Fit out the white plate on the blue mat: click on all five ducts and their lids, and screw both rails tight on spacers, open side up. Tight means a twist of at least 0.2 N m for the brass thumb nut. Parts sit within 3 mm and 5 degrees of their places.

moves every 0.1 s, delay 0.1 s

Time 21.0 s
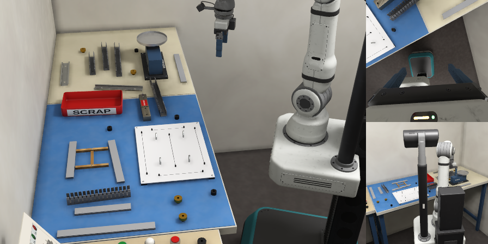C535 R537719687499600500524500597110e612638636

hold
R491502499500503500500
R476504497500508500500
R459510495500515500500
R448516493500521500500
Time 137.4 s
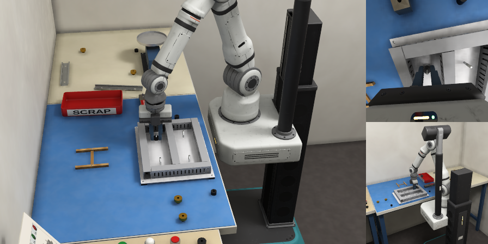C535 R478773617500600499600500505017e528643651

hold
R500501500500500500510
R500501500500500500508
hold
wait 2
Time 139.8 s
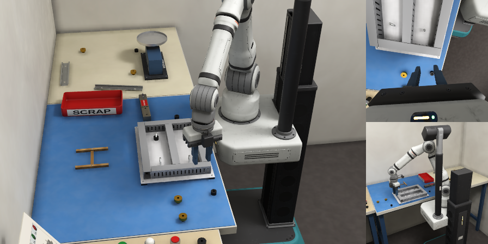C535 R520756558500600500592500540034e544646631

R521534470499495500500
R510530485499497499500
R503522495
R500512500
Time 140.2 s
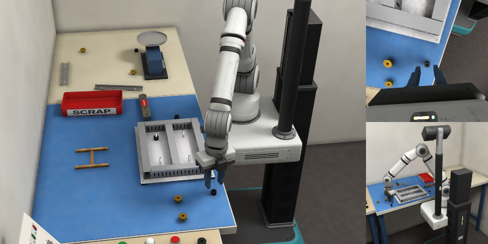C535 R526767549500600500590500544034e544651621

hold
hold
R499500500
hold
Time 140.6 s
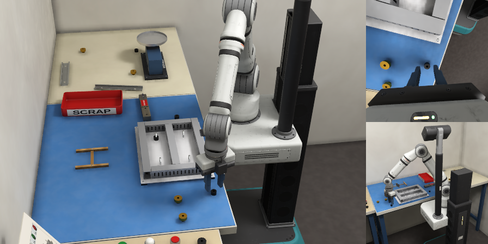C535 R526769550500600499590500544034e544652619

hold
hold
R500503500
R500507500
R500510500
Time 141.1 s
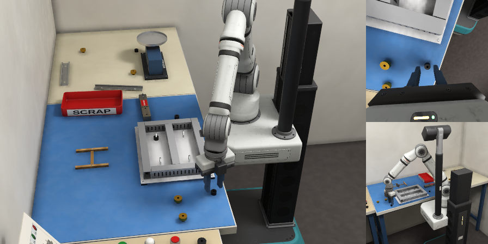C535 R526770549500600499590500544034e543652619

R500510500500500500489
R500509500
R500507500
hold
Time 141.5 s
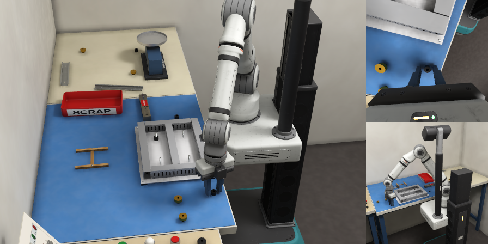C535 R526774549500600499590500544026e543653617

R500501500
R500500500500500500477
hold
hold
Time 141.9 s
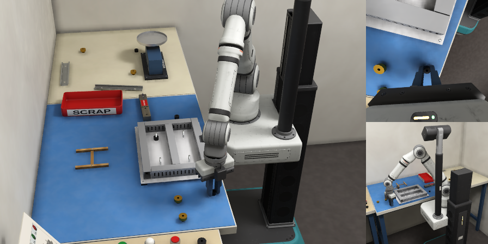C535 R526775549500600499590500544016e543654616

hold
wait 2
R500483500
R500467501
R497462508
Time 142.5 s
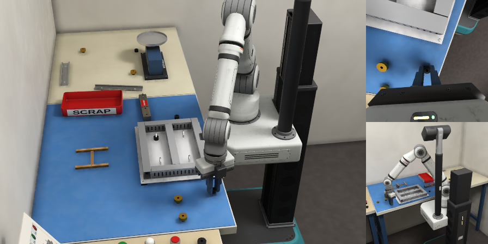C535 R526768549500600499590500544016e544651620

R491469518
R482476535500499500500
R474482552500498500500
R470491561
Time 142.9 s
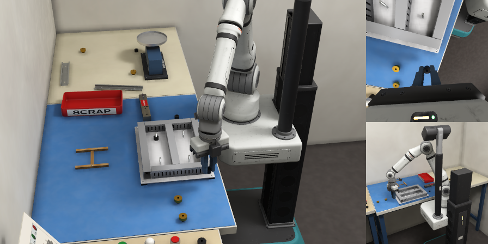C535 R519757563500600498589500546016e544644635

R470499560501498500500
R476508549
R482514537501499501500
R490516520
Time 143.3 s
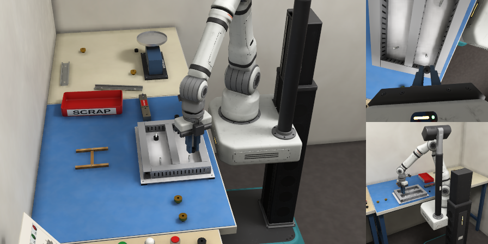C535 R509758583500600499588500547016e544641646

R496514507
R499510501
R500506500
hold
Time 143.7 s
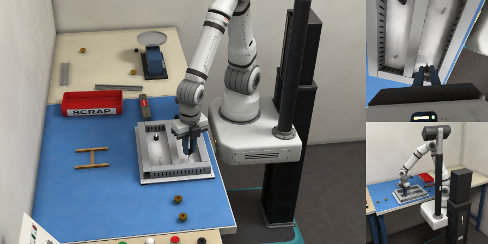C535 R507764587500600499588501547016e542642645

R501501500
hold
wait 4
R499501499
R499502499
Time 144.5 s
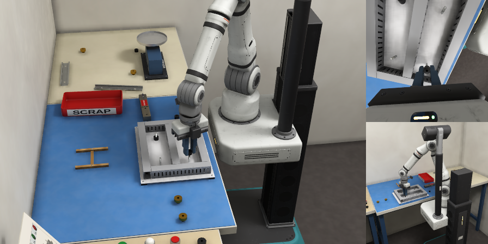C535 R507764587500600499588501547016e542642645

R500504500
R500505501
R500506500
R500506500
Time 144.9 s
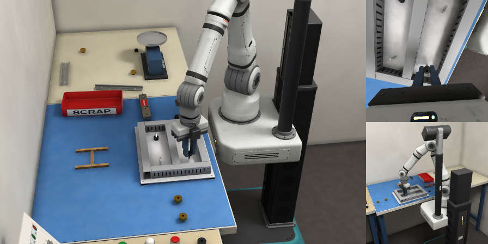C535 R507766586500600499588501547016e541642644

R501505500
R500505500
R500505500
R500505500
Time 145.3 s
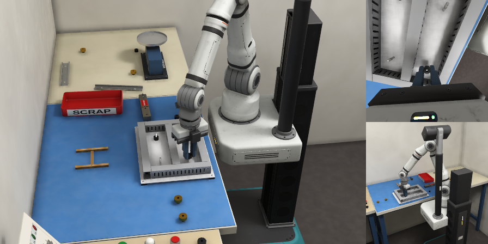C535 R507768586500600499588501547016e540643642

R500505500
R500506500
R500506500
R500505500
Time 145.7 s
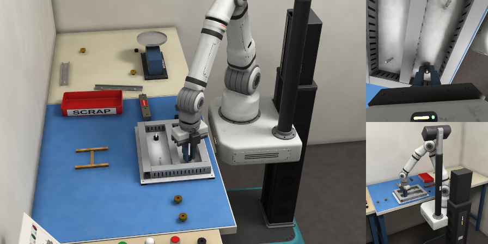C535 R507771586500600499588501547016e539643640

R500504500
R500503501
R500502501
hold
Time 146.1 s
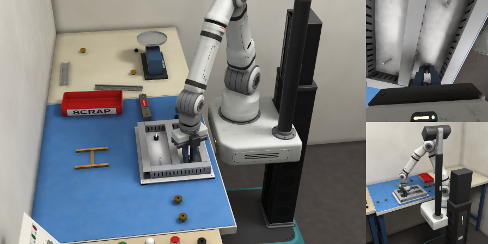C535 R507773586500600499588501547016e538644639

hold
R500500500500500500510
hold
hold
hold
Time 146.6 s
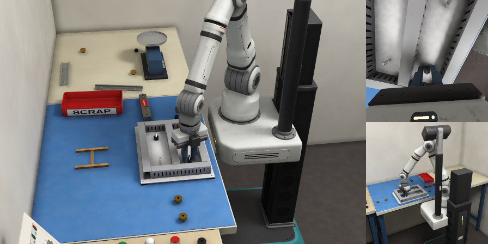C535 R507773586500600499588501547026e538644639

hold
hold
R500485500
R500470500
R500463500
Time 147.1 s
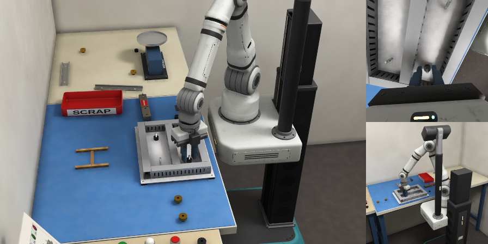C535 R507769586500600499588501547026e539643641

R500466499
R500479500
hold
R500500500
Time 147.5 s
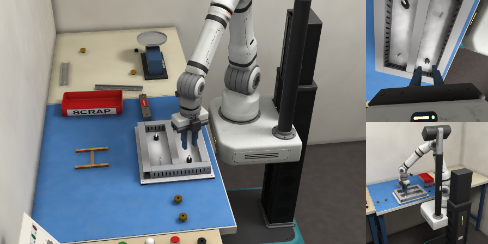C535 R507757587500600499588501547026e544640649

hold
hold
B499500506
B497500515
B496500530
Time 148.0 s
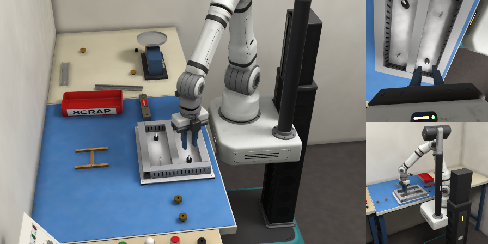C535 R507757586500600499588501547026e545640649

B495500545
R500500499 B493500559
R501500499 B491500572
B490500583
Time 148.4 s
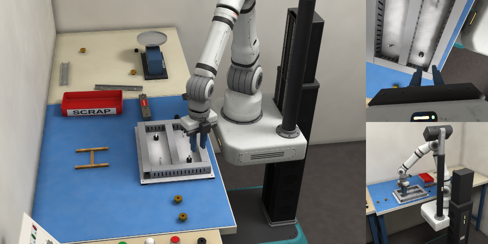C535 R516757582500600499584501554026e549640648

B490500594
R501500500 B489500604
B489500610
B488500616
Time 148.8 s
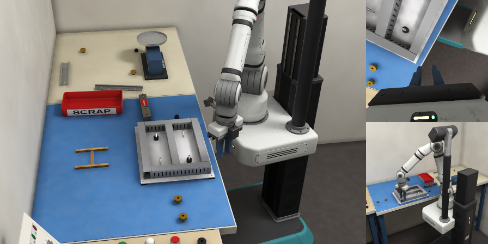C535 R541757574500600499572501570026e561640645

B489500618
B489500618
R500500499500499500500 B489499614
B488498606
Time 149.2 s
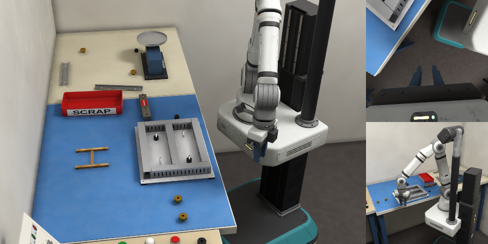C535 R570757570500600499553501585026e573640644

B490500600
B490499590
B490497578
R499499503 B493499565
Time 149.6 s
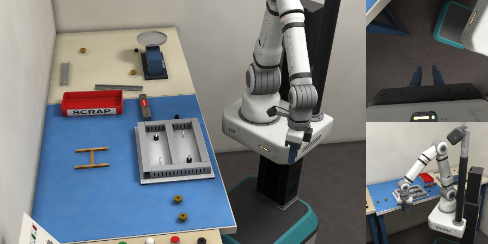C535 R592758572500600500536500593026e580640644

R499502497 B495499551
R498500499500501500500 B495497535
B496498520
B492498508
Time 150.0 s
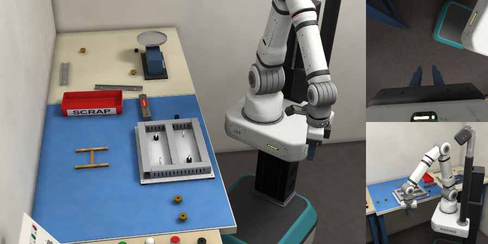C535 R606757575500600499526501597026e586640645

R499501499 B484498496
R500499503500500500500 B474498484
B466499470
B459500455
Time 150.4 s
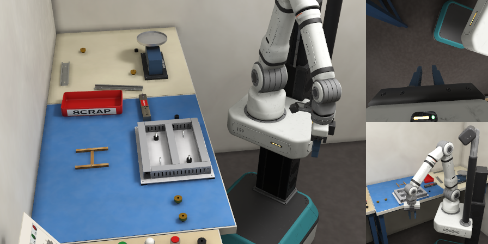C535 R610757580500600499525501597026e590640650

R499500500 B453502445
B447503438
B445503435
B446504433
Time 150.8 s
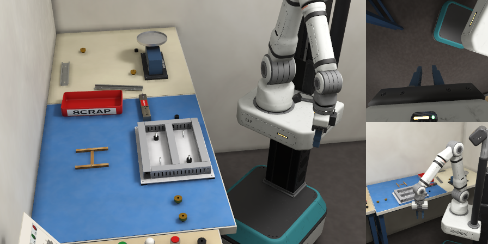C535 R614757594500600499533501595026e599640665

B448505434
B453506438
B459506445
B466507455
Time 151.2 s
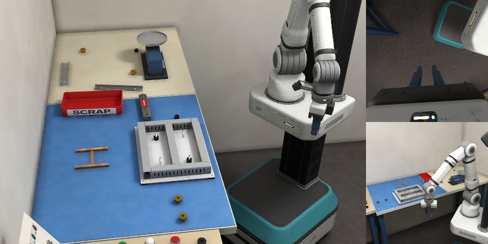C535 R615757610500600499544501590026e610640682

B475508469
R501500499 B485508485
B494508497
B501509493
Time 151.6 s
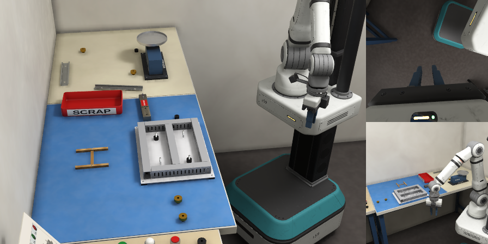C535 R614757619500600499553501585026e615640692

B507509479
B512508458
B517508434
R498500500 B520508413
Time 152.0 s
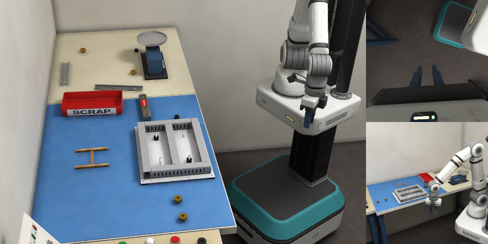C535 R610757618500600499555501584026e613640691

B521507395
B521506384
R499500500 B520506382
R500500500500501500500 B519505387
